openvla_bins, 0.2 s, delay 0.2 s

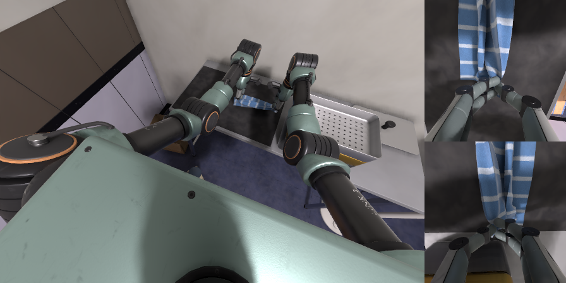R 317 -171 704, 2 40 92, 37 -86 37, 0, tips 0 -6 145, 12 6 146, -12 7 146. L 139 -234 735, 2 40 92, -37 86 -37, 0, tips 0 7 146, 12 0 146, -12 -3 146. Base. Camera 1426, 0 -45 -89

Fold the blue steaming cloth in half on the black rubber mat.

128 119 112 129 128 128 0 128 128 128 128 128 128 128 128 128 128 119 112 129 129 127 0 128 128 128 128 128 128 128 128 128 128 128 128
